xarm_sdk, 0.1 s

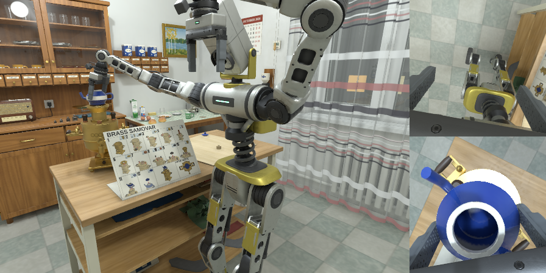R 380 -683 392, 20 -22 -96, -75 -67 0, 100. L 307 147 528, 0 0 -100, 0 -100 0, 110. Base. Camera 717 672 524, -59 -76 -27, -79 61 -1
right.set_servo_cartesian([380.1, -683.4, 391.5, -179.9, -17.1, -48.3])
right.set_gripper_position(771)
left.set_servo_cartesian([307.5, 147.3, 528.0, -179.9, 0.0, 0.0])
left.set_gripper_position(850)
base.move(0.0, 0.0, 0.0)

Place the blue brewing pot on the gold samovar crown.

right.set_servo_cartesian([381.3, -682.6, 389.5, -179.9, -17.1, -48.0])
right.set_gripper_position(693)
left.set_servo_cartesian([307.4, 147.6, 528.0, -180.0, 0.0, 0.0])
base.move(-0.2, 0.0, 0.0)
